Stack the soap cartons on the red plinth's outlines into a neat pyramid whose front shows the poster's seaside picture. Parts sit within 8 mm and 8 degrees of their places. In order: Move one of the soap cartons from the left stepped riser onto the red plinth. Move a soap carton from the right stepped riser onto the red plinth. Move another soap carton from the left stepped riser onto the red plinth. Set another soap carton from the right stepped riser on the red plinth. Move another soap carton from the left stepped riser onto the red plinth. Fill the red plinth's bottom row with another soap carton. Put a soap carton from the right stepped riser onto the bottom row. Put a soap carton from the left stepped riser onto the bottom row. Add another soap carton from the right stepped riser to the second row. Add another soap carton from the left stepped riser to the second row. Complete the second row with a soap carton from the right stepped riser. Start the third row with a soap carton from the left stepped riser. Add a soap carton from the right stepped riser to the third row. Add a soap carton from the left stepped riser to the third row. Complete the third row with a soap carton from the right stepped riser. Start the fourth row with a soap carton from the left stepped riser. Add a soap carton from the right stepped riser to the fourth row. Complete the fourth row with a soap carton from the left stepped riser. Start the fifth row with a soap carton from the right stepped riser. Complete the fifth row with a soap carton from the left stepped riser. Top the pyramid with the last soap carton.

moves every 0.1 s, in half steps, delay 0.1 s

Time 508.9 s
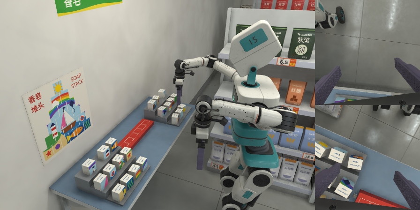C529 R534713647500600500481500402128e595657690 L539690463500600500481500402128e611634446

hold
B500500506
B500500520
R499500498 L501500497 B500500538
B500500552
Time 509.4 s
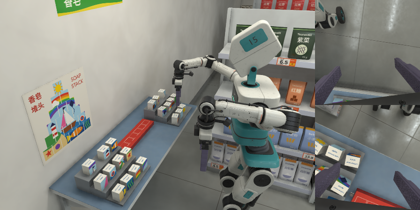C529 R531713643500600500485500401128e592657688 L543690459500600500486500401128e614634445

R499500496 B500500558
L502500500 B500500557
R500500500 B500500550
B500500535
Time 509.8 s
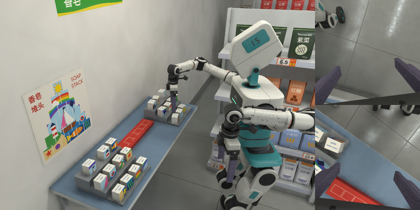C529 R520713621500600500503500400128e572657678 L564690443500600500503500400128e636634442

R500500502 B500500516
R500500504 L496500502 B504500503
B514500499
B526500499
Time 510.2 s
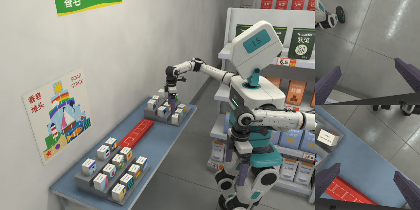C529 R517713616500600500507500400128e565657673 L569690439499600500507500400128e644634441

B537500500
B546500500
B553500500
B559500500
